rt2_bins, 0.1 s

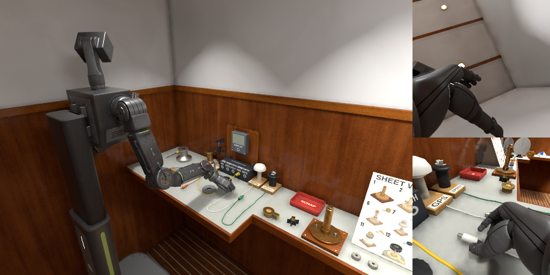R 486 -420 28, 59 -6 -81, -9 -100 1, 14, tips 12 20 105, 13 58 105, 5 36 62, -8 34 56, -18 32 50. L 353 201 487, 52 50 69, 6 79 -61, 81, tips 13 10 103, 18 -89 104, 3 -90 105, -11 -90 102, -24 -88 86. Base. Camera -415 -1002 731, 72 60 -35, 63 -78 -3

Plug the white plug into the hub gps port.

0 128 128 125 128 128 129 210 128 128 128 128 128 128 128 128 128 128 128 128 128 128 128 128 128 128 128 128 128 0 128 128 128 128 128 128 128 128 128 128 128 128 128 128 128 128 128 128
